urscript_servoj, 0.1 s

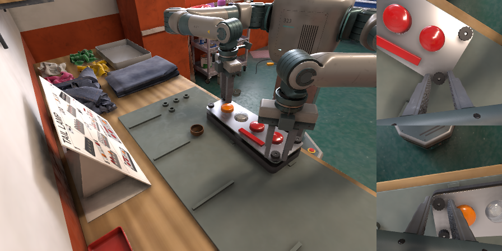R joints 96 32 -89 112 97 -93 -67, 543 -111 75, 0 0 -100, 54 84 0, 36. L joints 93 25 -86 72 -89 96 68, 730 173 75, 0 0 -100, -37 93 0, 36. Torso joints 580. Base. Camera 1211 284 546, -58 -53 -62, -64 77 -7
servoj([1.6793, 0.5522, -1.5448, 1.9478, 1.6862, -1.6152, -1.1749]) # right
rq_move(183) # right
servoj([1.6256, 0.4436, -1.4948, 1.2568, -1.5614, 1.6753, 1.1918]) # left
rq_move(183) # left
set_torso([0.580])
set_base([0.000, 0.000, 0.0000])

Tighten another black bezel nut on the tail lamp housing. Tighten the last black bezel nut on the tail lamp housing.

servoj([1.6639, 0.5527, -1.5230, 1.9556, 1.6706, -1.6305, -1.7952]) # right
servoj([1.6261, 0.4435, -1.4956, 1.2576, -1.5605, 1.6780, 1.8211]) # left
